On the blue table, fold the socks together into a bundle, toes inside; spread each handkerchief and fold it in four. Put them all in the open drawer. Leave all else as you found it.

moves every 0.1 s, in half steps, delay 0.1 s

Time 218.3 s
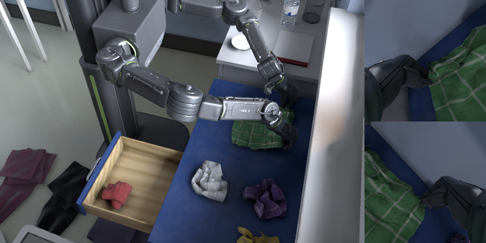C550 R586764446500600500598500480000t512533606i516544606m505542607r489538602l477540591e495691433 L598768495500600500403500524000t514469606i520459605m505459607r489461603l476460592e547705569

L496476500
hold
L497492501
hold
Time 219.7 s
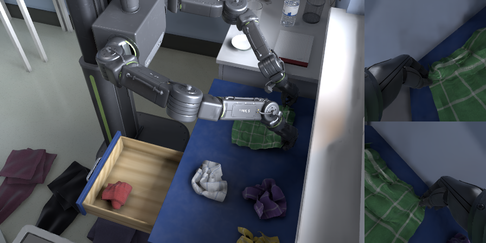C550 R586764446500600500598500480000t512533606i516544606m505542607r489538602l477540591e495691433 L599768495500600500403500524000t514469606i520459605m505459607r489461603l476460592e547705569

hold
hold
hold
hold
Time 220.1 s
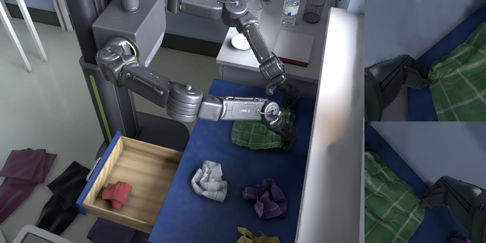C550 R586764446500600500598500480000t512533606i516544606m505542607r489538602l477540591e495691432 L600771496500600500403500524000t514469606i520459605m505459607r489461603l476460592e547707569

hold
hold
hold
L498498499
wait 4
L499498502t501477490i496510495m499507496r500498500l500498500
Lt500491496i498500499m498496499r499490501l498493501
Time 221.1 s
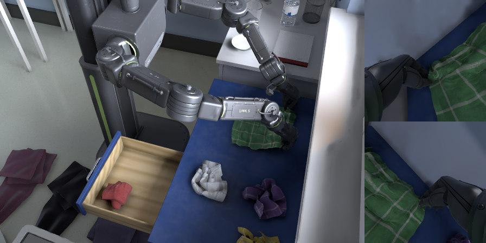C550 R586764446500600500598500480000t512533606i516544606m505542607r489538602l477540591e495691432 L600771495500600500403500524000t514469606i520459605m505459607r489461603l476460592e547707569

L502498501t499508499i499487501m499485500r499482501l498479501
L502498501t500515499i500481500m500481500r500482500l500482500
L502498501t501520500i499480499m500486499r501489499l502484499
L502498501t500511500i499489499m500491499r501492499l502493498
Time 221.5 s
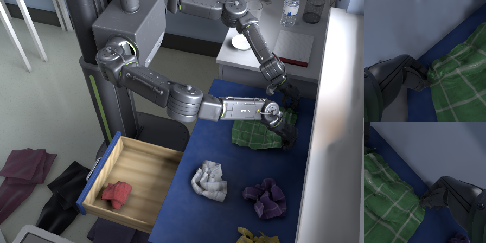C550 R586764446500600500598500480000t512533606i516544606m505542607r489538602l477540591e495691432 L601771495500600500403500524012t512472604i518449606m503448606r488446603l475444593e547707568

L502498501t500504500i500496500l501496499
L502498501
L502498501i500501500
L502498501i500501500
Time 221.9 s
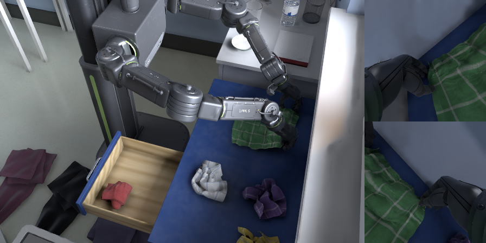C550 R586764446500600500598500480000t512533606i516544606m505542607r489538602l477540591e495691432 L601771495500600500403500524032t513483604i518438605m503439605r489439602l477437592e547707568

hold
hold
hold
L500492507e501492498
L503482511
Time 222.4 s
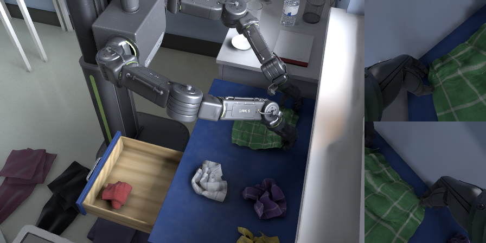C550 R586764446500600500598500480000t512533606i516544606m505542607r489538602l477540591e495691432 L602771495500600500403500524032t513483604i518439605m503439605r489438602l477437592e546707568

L503468511
L502460508500502500500
L502462501
L502468497
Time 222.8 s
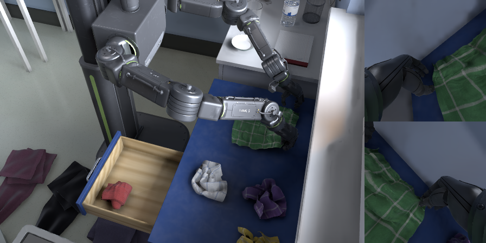C550 R586764446500600500598500480000t512533606i516544606m505542607r489538602l477540591e496691433 L602767496500600500403500525032t513483604i518439605m503439605r489438602l477437592e547704569

L501480494
hold
hold
hold
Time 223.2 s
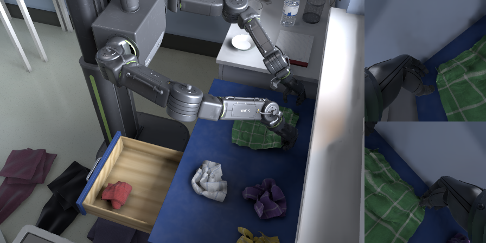C550 R586764446500600500598500480000t512533606i516544606m505542607r489538602l477540591e496691433 L603763496500600500403500525032t513483604i518439605m503439605r489438602l477437592e547702569

hold
L502500497t500499500r500502500l500502500
L506502490500502500500t500493499i500503500m500502500
L514506481t500498500i500502500
L517510476501504498500t500495500i500503500
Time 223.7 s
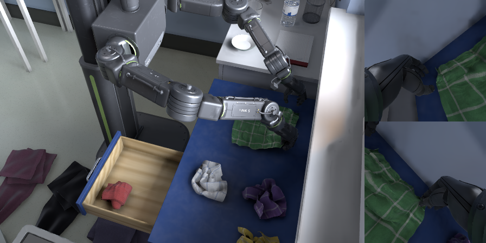C550 R586764446500600500598500480000t512533606i516544606m505542607r489538602l477540591e496691433 L603763495500600500403500525030t513482604i518439605m503439605r489440602l477438592e547703568

L517516473501504498500t501489498i500506499m500504499
L515522476t500501500i500501500m500501500
L507530481i500499500
L502536489
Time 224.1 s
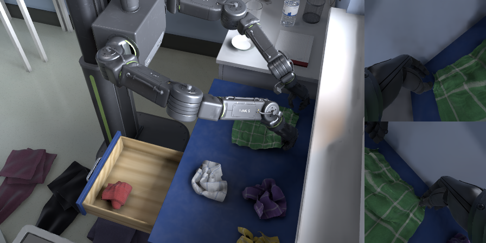C550 R586764446500600500598500480000t512533606i516544606m505542607r489538602l477540591e496691433 L606766491500600500404500527018t513474603i518444605m503443605r489440602l477439592e545705561

L499532494m500499500
L498524499
L497514501
hold
